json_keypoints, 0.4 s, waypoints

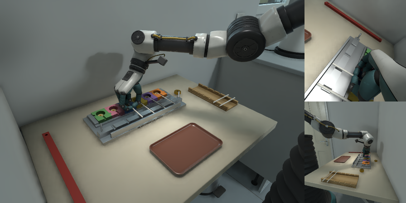R 559 -356 28, -10 13 -99, 76 65 1, 0, tips 18 37 106, 19 52 107, 7 44 65, -10 42 57, -21 41 52. Base. Camera 510 222 425, -3 -85 -53, -100 3 2
{"arm": {"points": [571.6, -371.4, 146.2, 551.9, -362.6, 27.8, 567.1, -349.6, 27.9], "thumb": [18.1, 36.9, 105.7], "index": [19.2, 51.5, 107.4], "middle": [6.7, 44.5, 64.7], "ring": [-10.0, 42.3, 57.2], "little": [-21.4, 40.7, 52.1]}, "base": [0.0, 0.0, 0.000]}

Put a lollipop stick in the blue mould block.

{"arm": {"points": [571.9, -370.5, 142.9, 552.2, -361.4, 24.5, 567.5, -348.5, 24.6], "thumb": [17.1, 39.9, 104.7], "index": [19.7, 47.8, 105.2], "middle": [6.6, 44.0, 65.2], "ring": [-10.3, 41.7, 57.3], "little": [-20.9, 40.3, 52.6]}, "base": [0.1, 0.1, 0.000]}
